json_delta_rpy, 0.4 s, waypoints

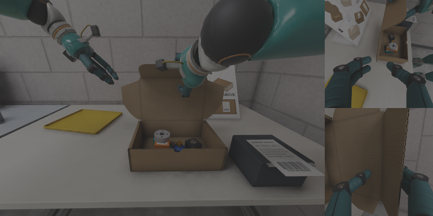R 584 -65 229, 93 10 -34, 34 6 94, 39, tips 0 -26 146, 12 31 146, -12 30 146. L 600 158 228, 6 -65 -76, -99 -12 3, 34, tips 0 26 145, 12 -25 146, -12 -26 147. Base. Camera 201 -2 275, 94 -2 -35, -2 -100 0

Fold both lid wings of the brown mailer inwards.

{"right": {"position": {"x": -48.8, "y": -25.0, "z": 41.0}, "rotation": {"roll": 1.5, "pitch": 3.6, "yaw": 0.0}, "grip": 0.28, "thumb": {"thumb_x": 0.0, "thumb_y": -0.3, "thumb_z": 0.1}, "index": {"index_x": 0.0, "index_y": -5.3, "index_z": 0.7}, "middle": {"middle_x": 0.0, "middle_y": -3.8, "middle_z": 0.7}}, "left": {"position": {"x": -0.4, "y": 0.1, "z": -2.1}, "thumb": {"thumb_x": 0.0, "thumb_y": 0.3, "thumb_z": 0.1}, "index": {"index_x": 0.0, "index_y": -0.3, "index_z": 0.1}, "middle": {"middle_x": 0.0, "middle_y": 0.4, "middle_z": -0.7}}, "base": {"forward": 0.1, "left": 0.2, "turn_left": 0.0}}
